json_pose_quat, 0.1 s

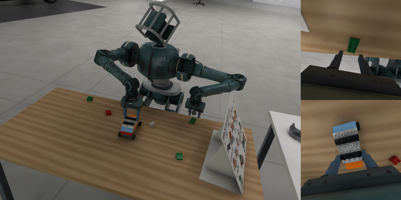R 475 51 89, 0 1 -100, 21 -98 -1, 63. L 196 349 52, -38 1 -92, -2 -100 0, 47. Base. Camera 1407 548 828, -80 -33 -50, -42 90 7
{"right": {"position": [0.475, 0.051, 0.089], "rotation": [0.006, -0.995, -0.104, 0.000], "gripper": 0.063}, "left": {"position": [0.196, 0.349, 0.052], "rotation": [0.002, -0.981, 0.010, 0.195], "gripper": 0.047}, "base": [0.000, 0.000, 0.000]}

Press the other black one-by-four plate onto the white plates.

{"right": {"gripper": 0.078}, "left": {"position": [0.194, 0.347, 0.031], "rotation": [0.004, -0.980, 0.010, 0.199]}}
